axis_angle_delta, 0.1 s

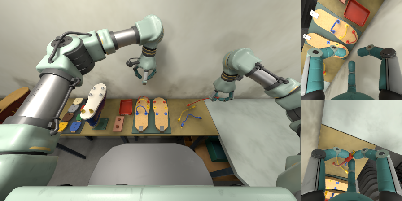R 489 -382 150, -1 -15 -99, -99 15 -1, 13, tips 0 -16 132, 11 6 132, -13 7 132. L 553 36 237, 4 19 -98, 46 87 18, 30, tips 0 23 133, 20 -11 132, -20 -11 132. Base. Head 0 49. Camera 105 -2 581, 66 0 -75, 0 -100 0

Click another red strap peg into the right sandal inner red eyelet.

right position: 0.0 0.0 0.0; gripper: 0.0; thumb: 0.0 0.4 -0.3; index: -0.1 -0.3 -0.1; middle: 0.0 -0.2 -0.1
left position: 0.0 0.0 0.0; thumb: 0.0 0.0 0.0; index: 0.1 0.0 0.0; middle: 0.0 0.0 0.0
base: 0.0 0.0 0.0
